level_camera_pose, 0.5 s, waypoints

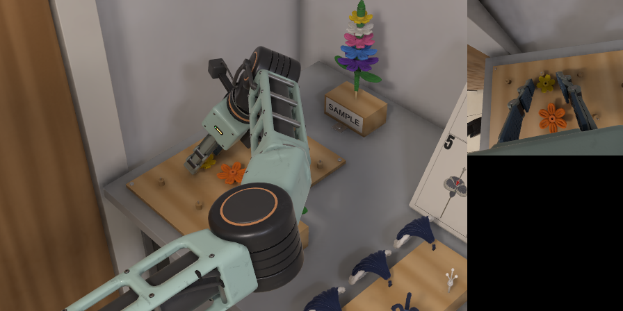R -98 893 1018, -41 84 36, 65 0 76, 51. Base. Camera 919, -4 66 75, 100 6 0
R476723504459584536565500576051 B500500500

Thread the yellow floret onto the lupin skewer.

R475723504459584535565500576034
